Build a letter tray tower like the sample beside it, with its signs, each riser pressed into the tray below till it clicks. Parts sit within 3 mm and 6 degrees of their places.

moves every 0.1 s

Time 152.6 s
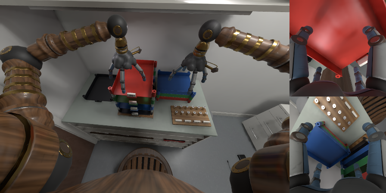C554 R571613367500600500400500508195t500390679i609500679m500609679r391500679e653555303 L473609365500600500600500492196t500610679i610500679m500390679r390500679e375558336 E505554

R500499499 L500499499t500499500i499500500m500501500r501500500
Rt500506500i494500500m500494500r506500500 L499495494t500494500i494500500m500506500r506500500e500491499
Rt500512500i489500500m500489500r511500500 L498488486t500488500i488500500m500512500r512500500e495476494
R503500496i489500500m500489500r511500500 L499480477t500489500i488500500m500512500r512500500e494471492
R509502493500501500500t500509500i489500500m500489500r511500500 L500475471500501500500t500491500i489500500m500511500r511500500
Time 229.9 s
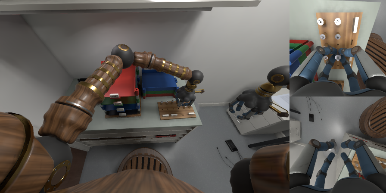C554 R650638319509599490410512543038t500471679i528500679m500529679r471500679e674565226 L573664353501600500576499435013t500517678i516500677m500484677r484500677e472564355 E505554

L477458499499499496500t500480487i471500480m500529480r528500481
L466461500498499493500t500479486i470500479m500531479r530500479
L459465500497499492500
L456467500498499492500
L456468500498499492500
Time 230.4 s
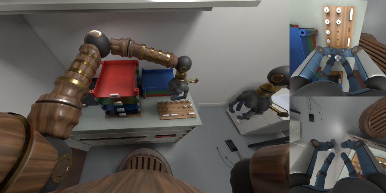C554 R650638319509599490410512543038t500471679i528500679m500529679r471500679e674565225 L556644353514599498577488437013t500516677i516500677m500484677r484500677e444552358 E505554

L456469500498499493500
L456469500498498494500
L456468500498498495500
L457468500499499496500
L458467501500499497500
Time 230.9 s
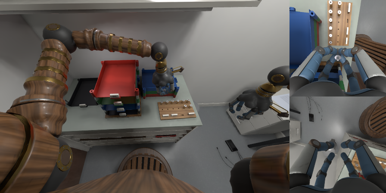C554 R650638319508599490410512543038t500471679i528500679m500529679r471500679e674566225 L533626353525597497577478439013t500516677i516500677m500484677r484500677e411545353 E505554

L460465501500499498500
L461464500500499499500
L460464501501498501500
L460464501502498502500
L460465501503499503500
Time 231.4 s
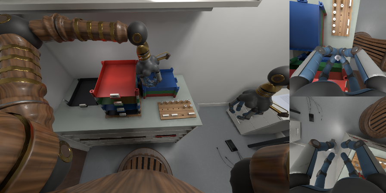C554 R650638319508599490410512543038t500471679i528500679m500529679r471500679e674566225 L511606354527596501578479441013t500516677i516500677m500484677r484500677e389535341 E505554

L459466502503499505500
L457469502503499505500
L455472502503499505500
L452475502503498506500
L451479501503498506500
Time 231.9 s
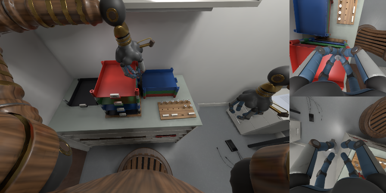C554 R650638319508599490410512543038t500471679i528500679m500529679r471500679e675566225 L487590355518598508581490442013t500516677i516500677m500484677r484500677e373525325 E505554

L450483501503499506500
L449487502503499505500
L447491502503499505500
L446494502503499505500
L447498503503499505500
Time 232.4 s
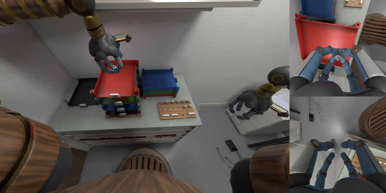C554 R651638319508599490410512543038t500471679i528500679m500529679r471500679e675566226 L459584357509599515582501443013t500516677i516500677m500484677r484500677e356524306 E505554

L447501503502499505500
L447504504502499505500
L448507504502499505500
L448511505502499505500
L449516505502499504500
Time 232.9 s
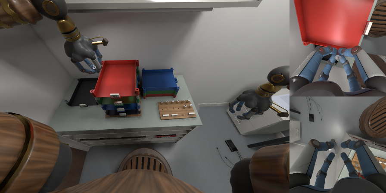C554 R651638319509599490410512543038t500471679i528500679m500529679r471500679e675566226 L430587359500598519583510445013t500516677i516500677m500484677r484500677e344530287 E505554

L452520506501499504500
L455524508501499504500
L458528511501499504500
L460532513500499503500
L462533515498499503500
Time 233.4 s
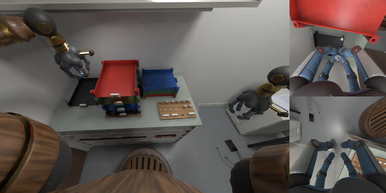C554 R651638319509599490410512543038t500471679i528500679m500529679r471500679e675566226 L405601365495598519583515446013t500516677i516500677m500484677r484500677e337541276 E505554

L464534517497499503500
L466534520496499503500
L467532524495499503500
L468529527493499502500
L468525529492499502500
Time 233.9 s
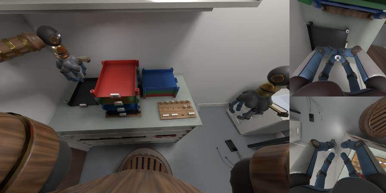C554 R651638319509599490410512543038t500471679i528500679m500529679r471500679e675566226 L386619376491599509583513446013t500516677i516500677m500484677r484500677e337550281 E505554

L473519526493499502500
L481511520494499502500
L489505512496499502500
hold
L500499500
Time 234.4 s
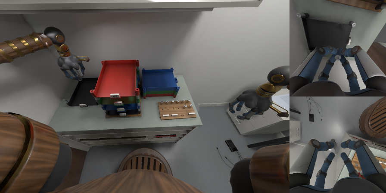C554 R651638319509599490410512543038t500471679i528500679m500529679r471500679e675566225 L376626385489599498584509446013t500516677i516500677m500484677r484500677e341551291 E505554

Lt500478486m500530479r529501480
hold
hold
hold
L501500500
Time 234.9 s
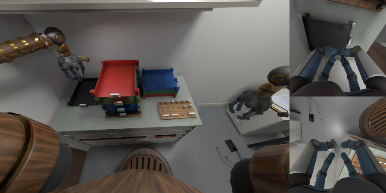C554 R651638319509599490410512543038t500471679i528500679m500529679r471500679e675566226 L376626385488599499584509446013t500516677i516500677m500484677r484500677e341551291 E505554

hold
hold
hold
B500504495
B500516483
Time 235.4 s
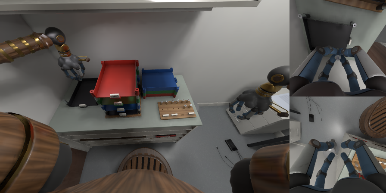C554 R650638319508599490410512543038t500471679i528500679m500529679r471500679e675566227 L376625385488599499584510446013t500516677i516500677m500484677r484500677e340551290 E505554

B500531468
B501543457
B501547454
B501543459
B501531470
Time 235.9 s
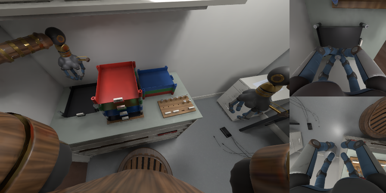C554 R651637319509599490410512543038t500471679i528500679m500529679r471500679e679566228 L377626386489599499584509446013t500516677i516500677m500484677r484500677e344551290 E505554

B501514485
hold
hold
hold
hold
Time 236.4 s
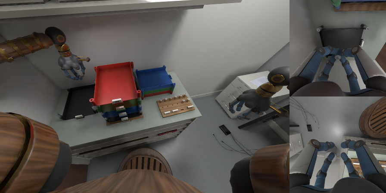C554 R650638319508599490410512543038t500471679i528500679m500529679r471500679e674566226 L376625385488599499584510446013t500516677i516500677m500484677r484500677e340551291 E505554

hold
hold
hold
hold
hold
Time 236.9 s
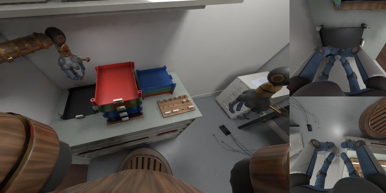C554 R651638319509599490410512543038t500471679i528500679m500529679r471500679e675566226 L376626385488599499584509446013t500516677i516500677m500484677r484500677e341551291 E505554

L492505502
L481512506499500499500
L471519509499499498500
L464523510499499498500
L461524510
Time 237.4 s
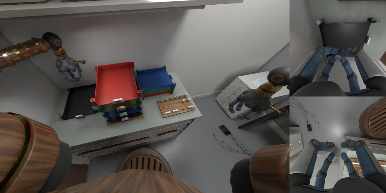C554 R651638319509599490410512543038t500471679i528500679m500529679r471500679e675566226 L363635390491600496585506447013t500516677i516500677m500484677r484500677e341556292 E505554

L461524511500500499500
L461525511500499498500
L460525510
L460525509501500499500
L460524508502500498500
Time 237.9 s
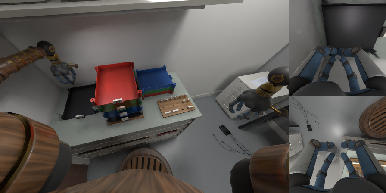C554 R651638319509599490410512543038t500471679i528500679m500529679r471500679e675566225 L341650396495600496585502448013t500516677i516500677m500484677r484500677e342566295 E505554

L459524507
L459524507502499499500
L462523507502499498500
L464521506503500499500
L472516504503500500500
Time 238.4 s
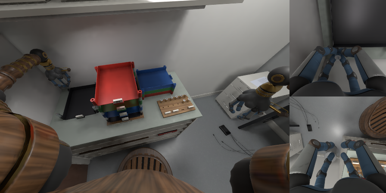C554 R651638319509599490410512543038t500471679i528500679m500529679r471500679e675566225 L320663400500600499586499448013t500516677i516500677m500484677r484500677e345575300 E505554

L480510502502500500500
L490505501
hold
hold
hold
